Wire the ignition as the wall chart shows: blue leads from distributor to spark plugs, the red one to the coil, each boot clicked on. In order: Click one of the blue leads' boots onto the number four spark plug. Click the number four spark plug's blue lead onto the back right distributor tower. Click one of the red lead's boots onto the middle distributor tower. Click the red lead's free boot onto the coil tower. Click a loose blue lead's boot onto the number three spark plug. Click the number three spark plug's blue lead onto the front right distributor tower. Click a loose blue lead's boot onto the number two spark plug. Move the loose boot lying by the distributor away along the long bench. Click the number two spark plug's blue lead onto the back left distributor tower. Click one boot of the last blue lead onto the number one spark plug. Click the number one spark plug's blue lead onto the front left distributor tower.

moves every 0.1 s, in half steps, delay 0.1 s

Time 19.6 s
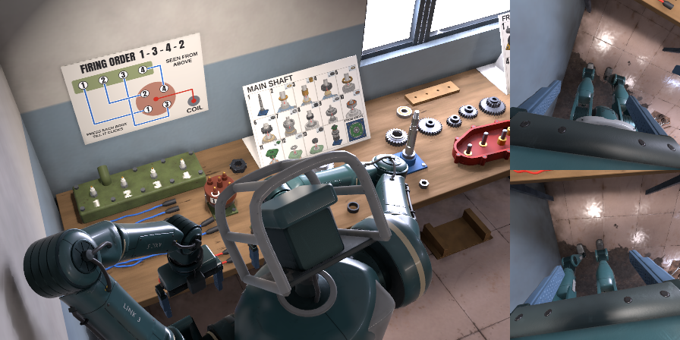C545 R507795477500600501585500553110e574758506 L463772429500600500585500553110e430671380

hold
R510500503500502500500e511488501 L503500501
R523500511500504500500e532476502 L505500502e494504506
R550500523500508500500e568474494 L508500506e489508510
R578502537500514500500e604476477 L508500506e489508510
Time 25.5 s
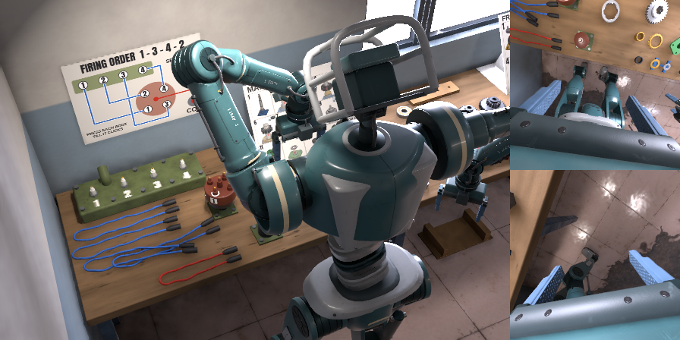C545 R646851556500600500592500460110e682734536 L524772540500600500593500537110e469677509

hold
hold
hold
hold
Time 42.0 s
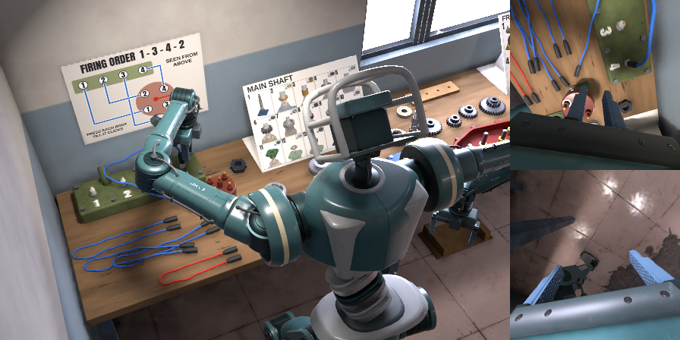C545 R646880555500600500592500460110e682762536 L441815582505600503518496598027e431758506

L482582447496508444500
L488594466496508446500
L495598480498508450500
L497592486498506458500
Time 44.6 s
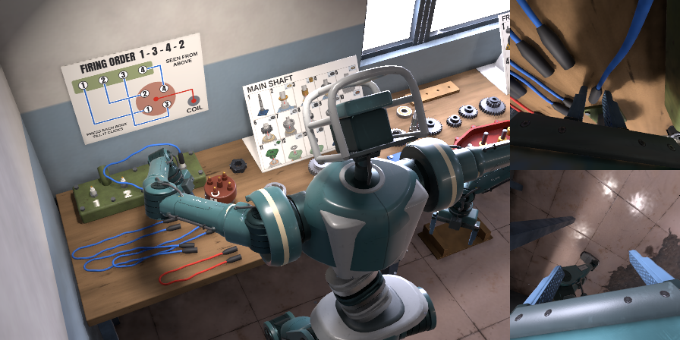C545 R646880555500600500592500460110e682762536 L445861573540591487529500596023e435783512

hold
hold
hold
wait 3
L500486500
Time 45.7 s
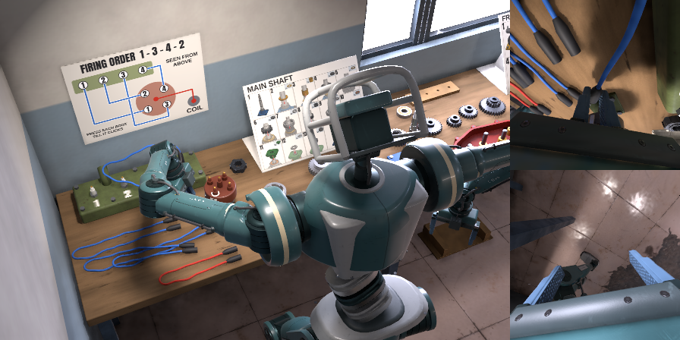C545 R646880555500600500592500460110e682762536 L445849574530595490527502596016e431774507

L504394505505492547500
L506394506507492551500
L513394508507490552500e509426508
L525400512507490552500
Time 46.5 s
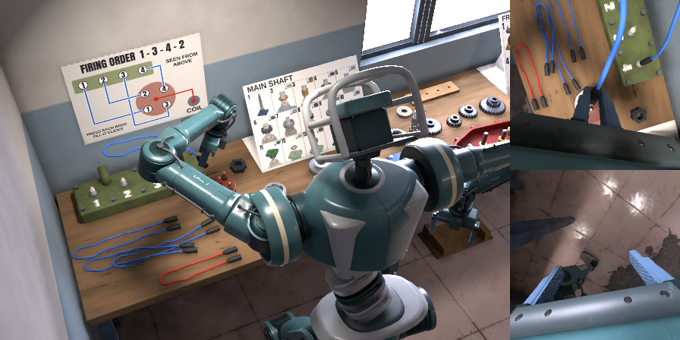C545 R646880555500600500592500460110e682762536 L459810579457590500511506599016e440747518

L583502533508492548500
L562528527506492549500
L539546523507492544500
L515544512505494532500
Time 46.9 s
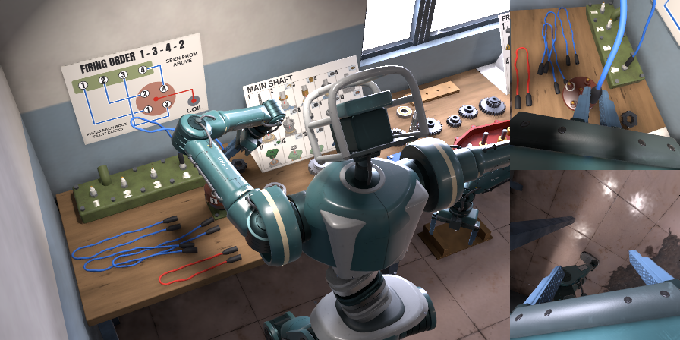C545 R646880555500600500592500460110e682762536 L472815584428569500503503600016e460749538

L498532505503498520500
L494516500
L498506501501500502500
L500500500
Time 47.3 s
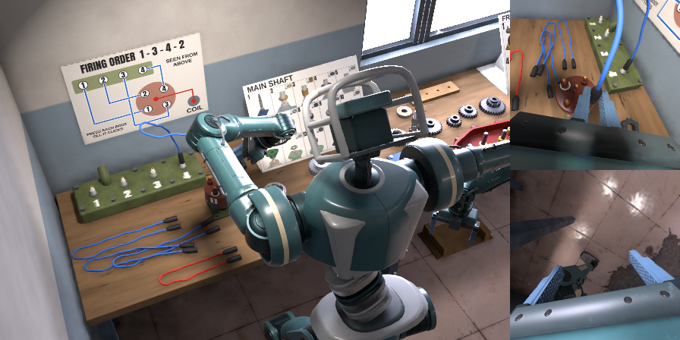C545 R646880555500600500592500460110e682762536 L472819585422562500501501600016e464752541

hold
hold
hold
hold
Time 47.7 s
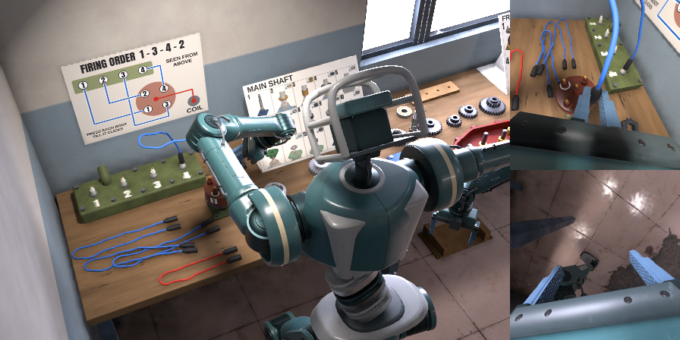C545 R646880555500600500592500460110e682762536 L472819585422562500501501600016e464752541

hold
hold
hold
hold
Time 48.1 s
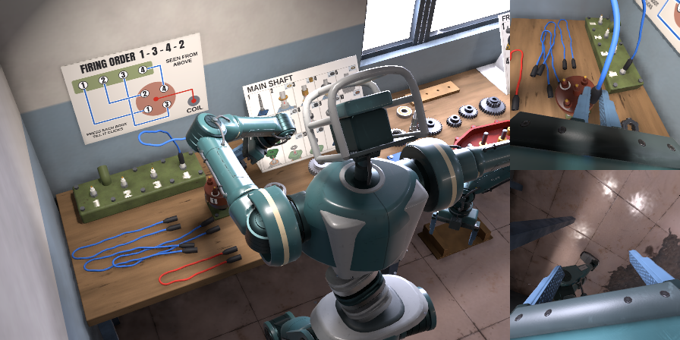C545 R646880555500600500592500460110e682762536 L472819585422562500501501600016e464752541

L497502499
L495506498
L490512497
L488518496501500502500
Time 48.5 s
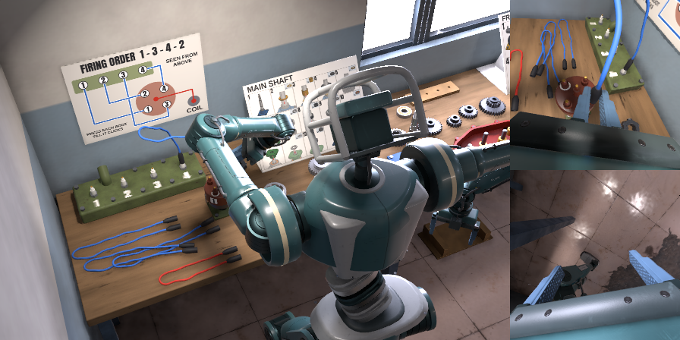C545 R646880555500600500592500460110e682762536 L471821585422562500501501600016e463753540

L488520496
L490520497
L493518498
L495518498
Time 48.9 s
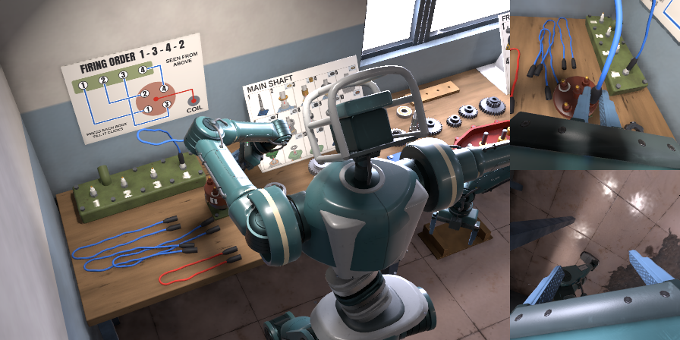C545 R646880555500600500592500460110e682762536 L469825584421562500501501600016e462755540

L497516499
L500514500
L503510501
L502508499
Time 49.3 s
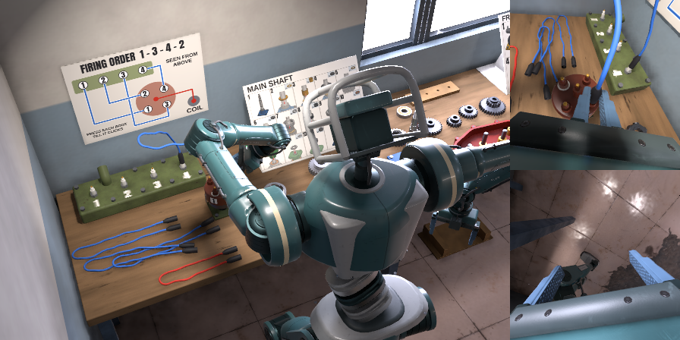C545 R646880555500600500592500460110e682762536 L468828584421561500501501600016e463757541

hold
hold
hold
L504514499
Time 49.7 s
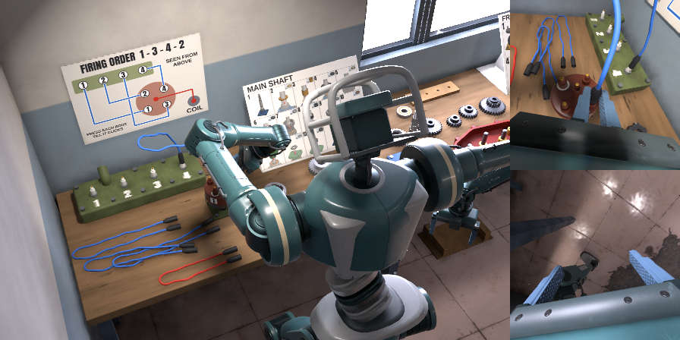C545 R646880555500600500592500460110e682762536 L468828584421561501501501600016e463757541

L504522499
L504528499
L504532499
L504526499
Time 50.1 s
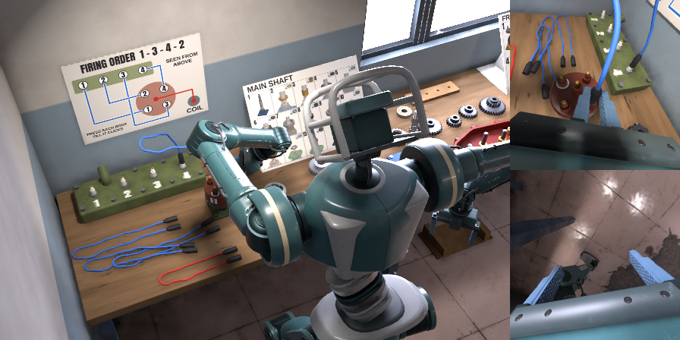C545 R646880555500600500592500460110e682762536 L468830584420559500501500600016e464759542

L502526499
hold
L502524499
L502516499
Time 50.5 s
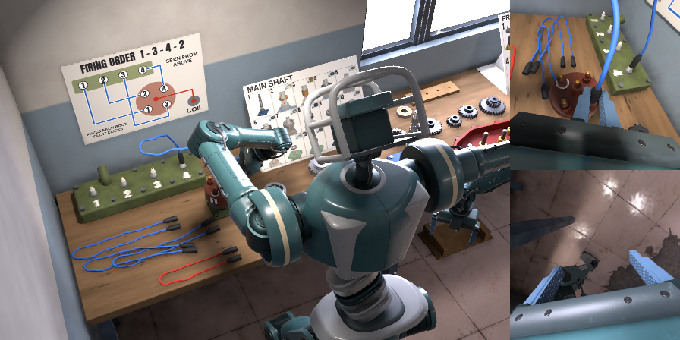C545 R646880555500600500592500460110e682762536 L468830584419559500501500600016e464759542

L502506499
L502500499
L504496499
hold
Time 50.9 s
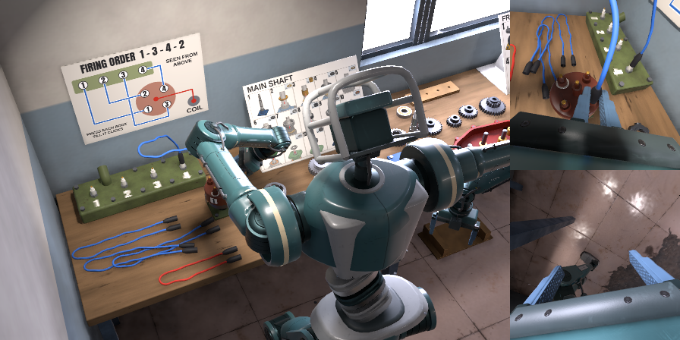C545 R646880555500600500592500460110e682762536 L468830584421561500501501600016e463758541

hold
L504498499
L504500499500500500515
L508498499500500500505
L515490499499500498507
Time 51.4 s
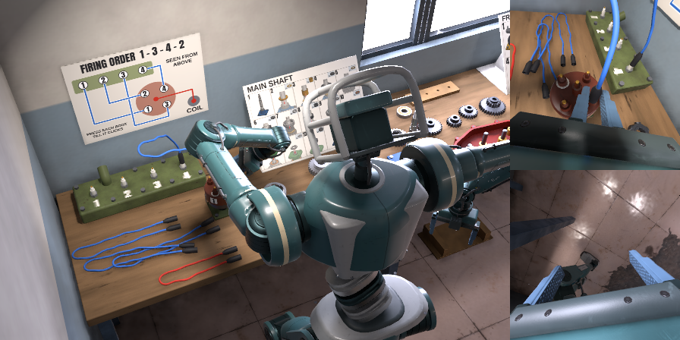C545 R646880555500600500592500460110e682762536 L469830584421561501501501600021e463758541

L528472501500498494500
L542456498502496487500
L544442491506494475500e492444484
L535436478509492463500e468430462
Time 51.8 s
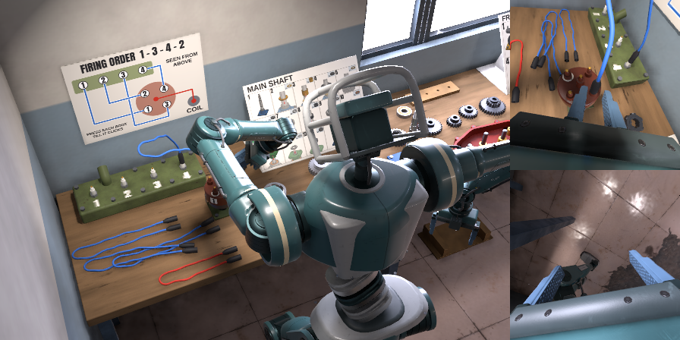C545 R646880555500600500592500460110e682762536 L477821583428569500499499600026e463751540

L516446454509492453500e431446435
L496466432510490448500
L478482417512490447500
L471494408511490446500
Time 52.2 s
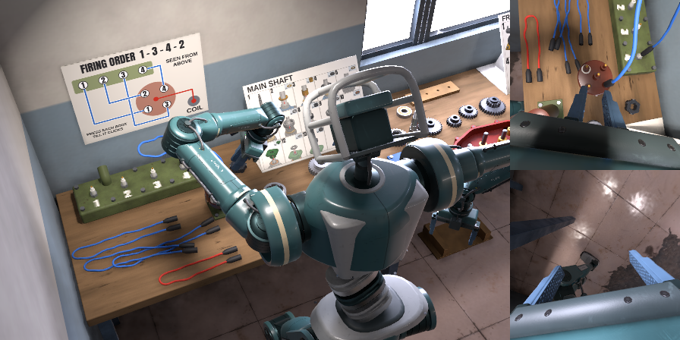C545 R646880555500600500592500460110e682762536 L477812570457590503491493599026e444744522

L468500405511490446500
L466502406510488448500
L466506406510488448500
L468510407511490446500
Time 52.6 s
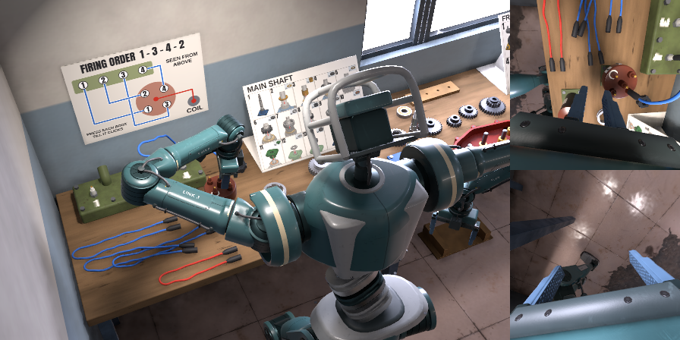C545 R646880555500600500592500460110e682762536 L470812550495600509480491598026e425754486

L470522413511490446500
L473538420510490448500
L480558435510490448500
L488576451510490448500
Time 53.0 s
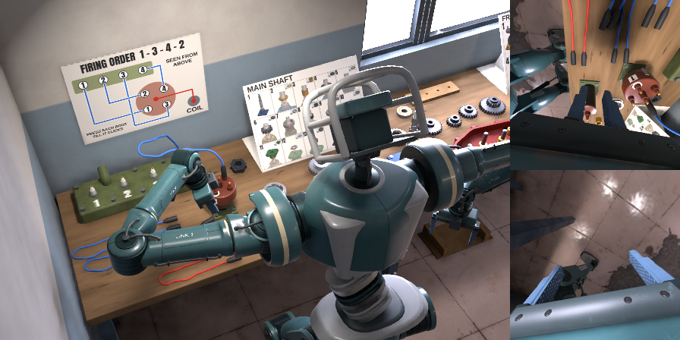C545 R646880555500600500592500460110e682762536 L464820533534592518470493595026e427768451

L493588468510492448500
L495592480510492450500
L497590484509492457500
L498582488507494466500
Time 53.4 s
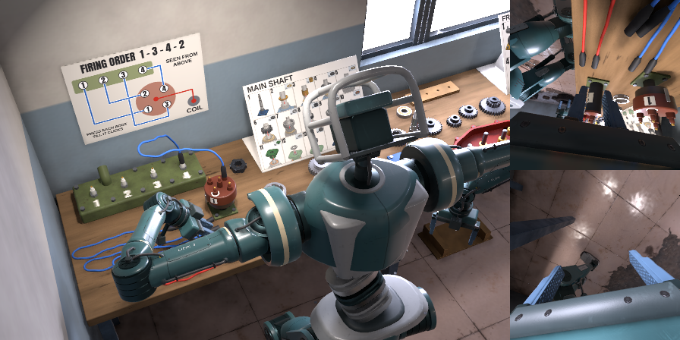C545 R646880555500600500592500460110e682762536 L463839529563572527462499593026e429770444

L499560492506496479500
L499536496503498490500
L499516498
hold
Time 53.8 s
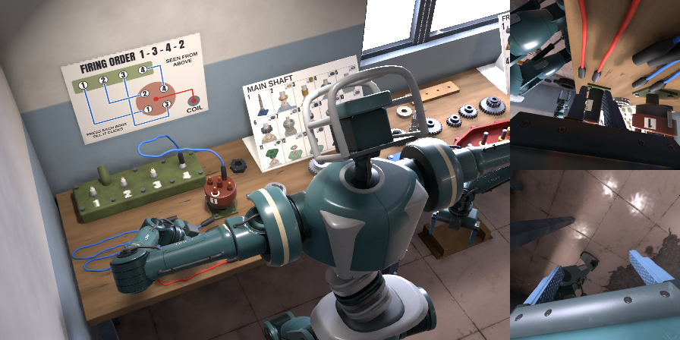C545 R646880555500600500592500460110e682762536 L462848528570565530460501592026e427770449

L502500499500500500500
hold
hold
L505504502499500503500
L511508507499500504500
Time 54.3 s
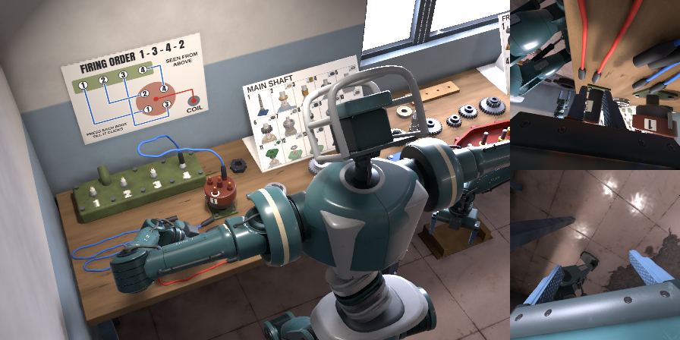C545 R646880555500600500592500460110e682762536 L462848528570565530460501592026e427770449

L521518512497502510500
L530526515494502515500
L535532516493502515500
L532532514494502515500
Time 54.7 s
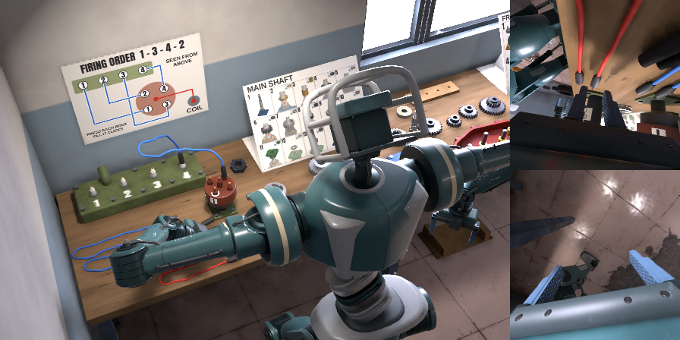C545 R646880555500600500592500460110e682762536 L469853531564572526461501592026e426771455

L525530512496500512500
L518524511498500507500
L510520505499500504500
L504518501
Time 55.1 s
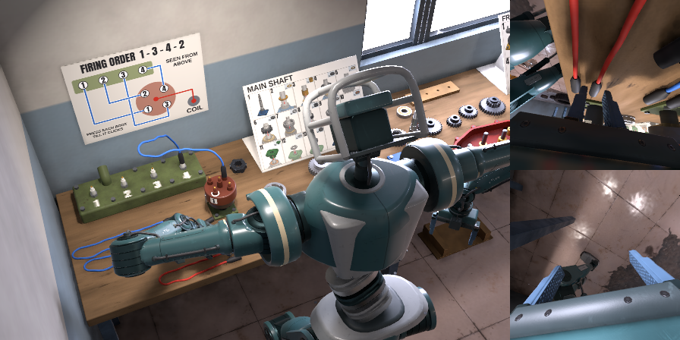C545 R646880555500600500592500460110e682762536 L473859533559577525462500592026e424772461

L502512499
L500506500
hold
hold
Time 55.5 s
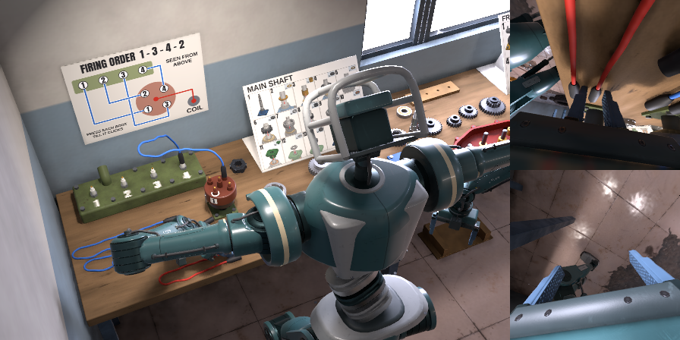C545 R646880555500600500592500460110e682762536 L473861533559577525461500592026e424772462

L500500500500500500474
hold
hold
hold
hold
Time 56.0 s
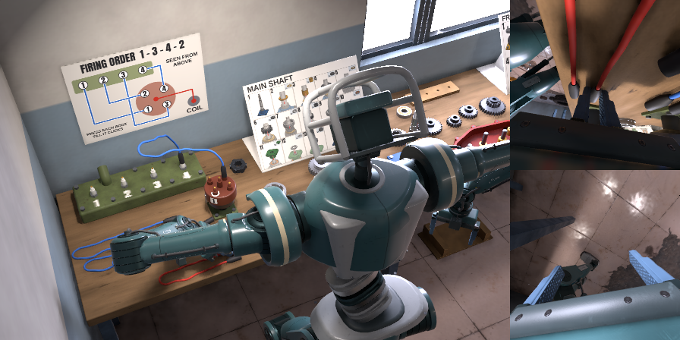C545 R646880555500600500592500460110e682762536 L473861533559577525461500592016e424772462

hold
L500488500499500498500
L501476502497498497500
L501464502492488490500
L501458502487480481500
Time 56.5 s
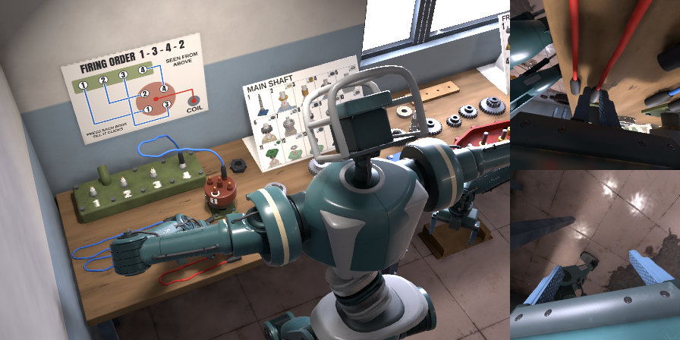C545 R646880555500600500592500460110e682762536 L473857533560576524460502592016e425772460

L501460502482472472500
L499466503478466467500
L499470503478464465500
L501472502478464465500
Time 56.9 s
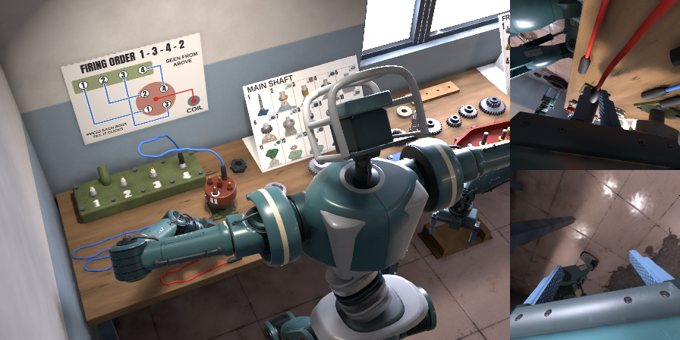C545 R646880555500600500592500460110e682762536 L473849533569566529444525579016e426771455

L501474504476464466500
L501474504476464466500
L501472504478464465500
L499472503478464465500
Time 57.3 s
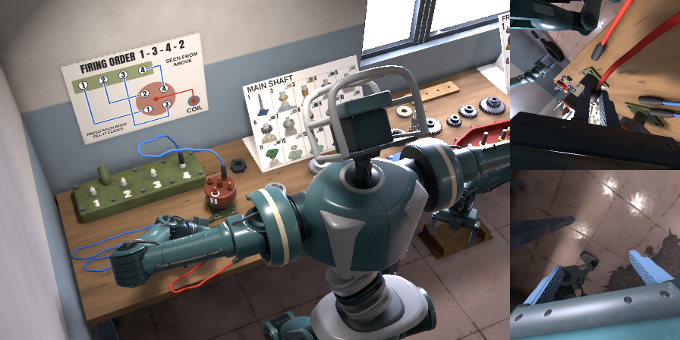C545 R646880555500600500592500460110e682762536 L473843534576553537436553555016e427771451

L499472503478464465500
L499472504478466465500
L501472504476466466500
L501474504476464466500
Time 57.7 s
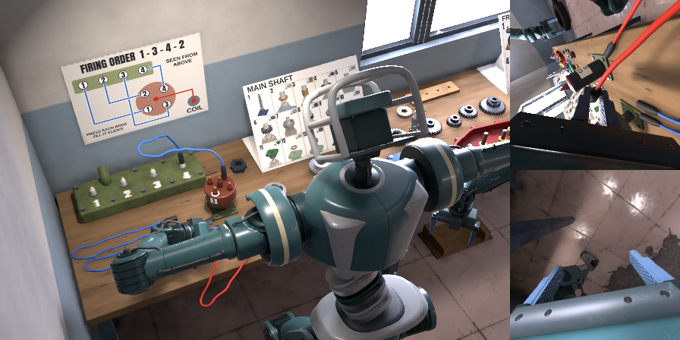C545 R646880555500600500592500460110e682762536 L473837535577541549442577527016e428770446

L499474504478464465500
L498472505478464465500
L498474507476464466500
L499474509476464466500
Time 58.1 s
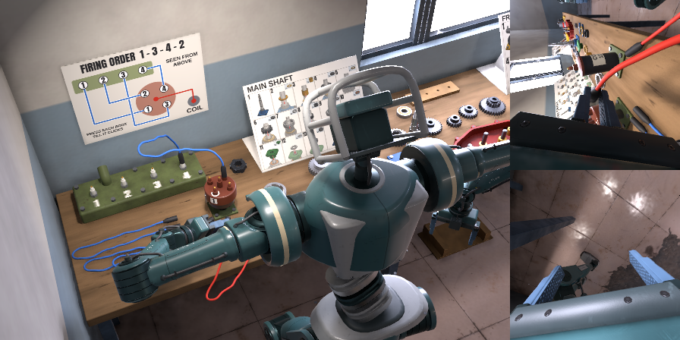C545 R646880555500600500592500460110e682762536 L473831536571531563461592498016e431769440

L498474511478464465500
L496476512478464465500
L494478515478464465500
L495478516476464466500
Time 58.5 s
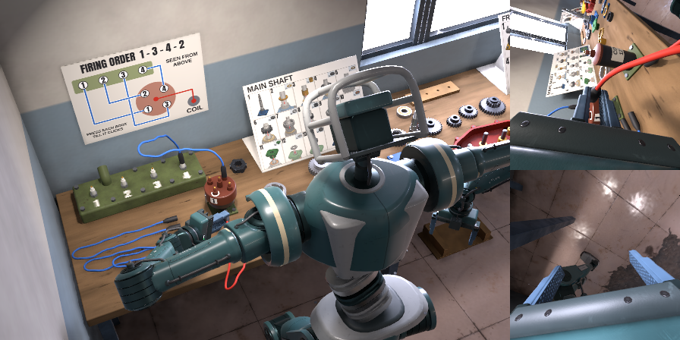C545 R646880555500600500592500460110e682762536 L472826538560527575490596474016e434768435

L496480518476464466500
L494482521478464465500
L493484522478464467500
L491486524478464467500
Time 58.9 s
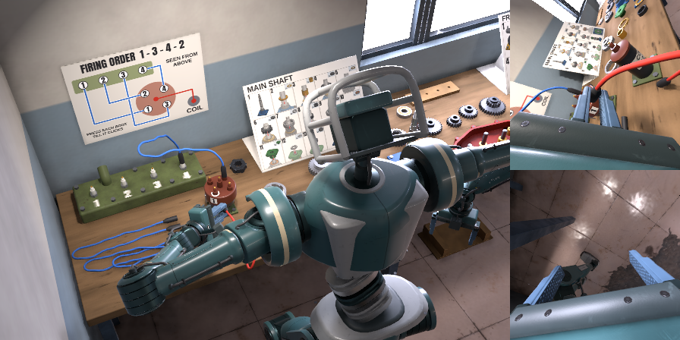C545 R646880555500600500592500460110e682762536 L471822542545528585524588458016e435767432

L491488524478464465500
L492490526476464466500
L492494526476464466500
L494494525478466465500e505548502
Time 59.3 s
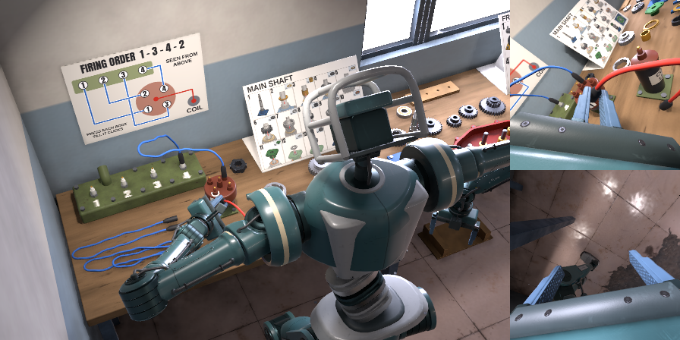C545 R646880555500600500592500460110e682762536 L470820548530534589556569455016e436773431

L494496525478466465500e497540510
L492498526476464466500e486524528
L493498528476464466500e471496544
L491496529478464465500e462468562
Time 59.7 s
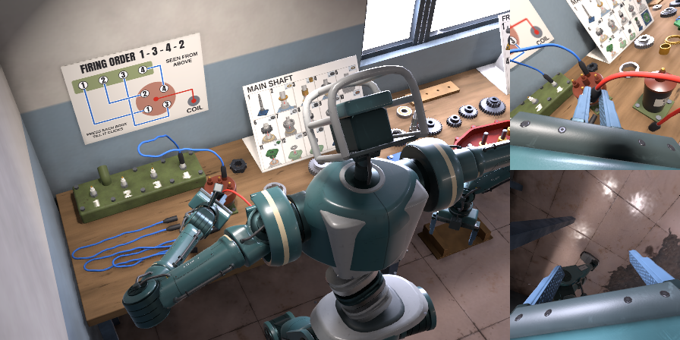C545 R646880555500600500592500460110e682762536 L468819553517545588582543463015e433778437

L490498527478464465500e462452568
L492500526478464465500e468450572
L494498525478464467500e473454568
Re502502499 L495500523479468469500e480468560
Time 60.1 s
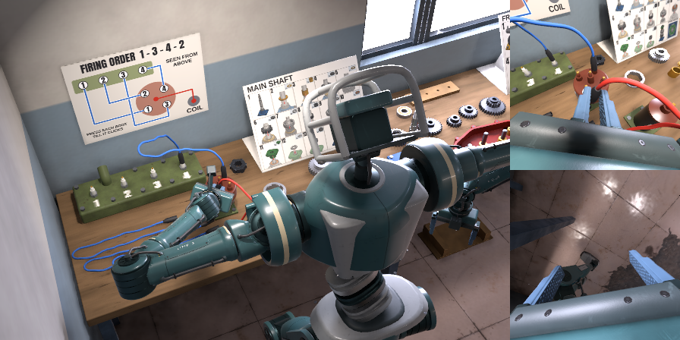C545 R646880555500600500592500460110e682762536 L466819559507557582597516481016e426768452

L495500516485476475500e488482540
L497500510490486484500e493492523
L499498504
L501500502499498498500
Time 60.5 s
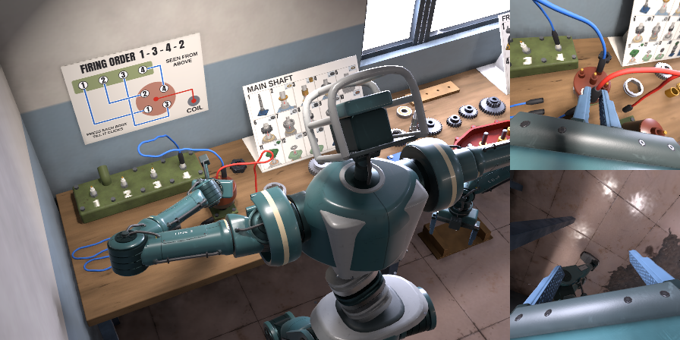C545 R646880555500600500592500460110e682762536 L466819562504564576600499496016e425765458

L500500500
hold
hold
hold
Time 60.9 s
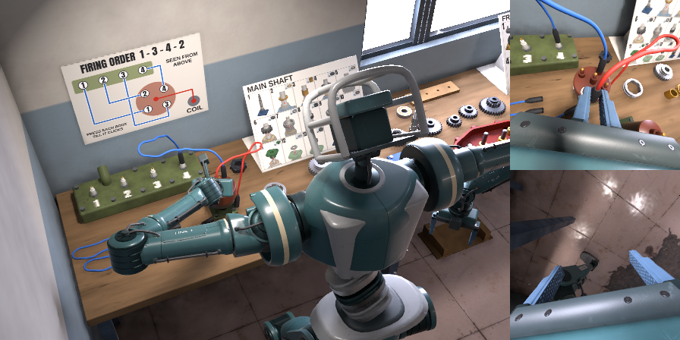C545 R646880555500600500592500460110e682762537 L466819562504564576600499496016e425765458

hold
hold
hold
hold
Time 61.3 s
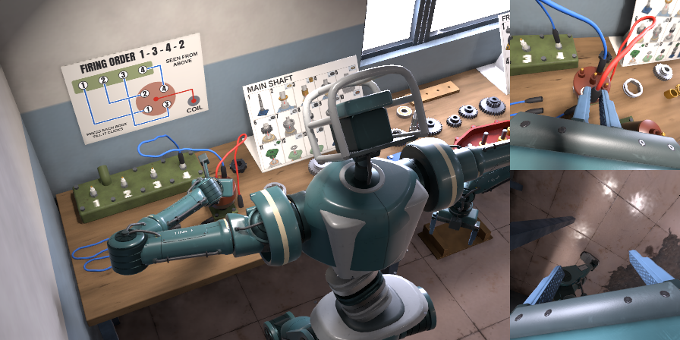C545 R646880555500600500592500460110e682762536 L466819562504564577600499496016e425765458

hold
hold
hold
hold
